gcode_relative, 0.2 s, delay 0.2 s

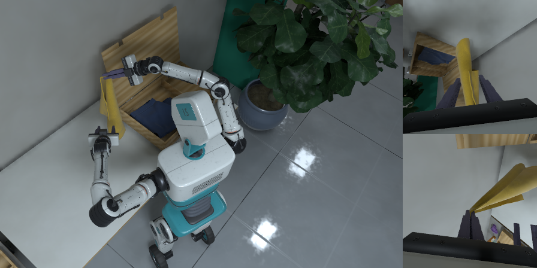R 557 189 1390, 55 69 -47, -63 -3 -78, 3. L 422 270 1189, 74 -35 -57, 42 91 0, 56. Base. Camera -505 532 2528, 42 -40 -82, -54 -83 13

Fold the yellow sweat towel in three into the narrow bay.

T1 G91 G1 X0.0 Y0.0 Z0.0 A0.0 B0.0 C0.0 S0.1
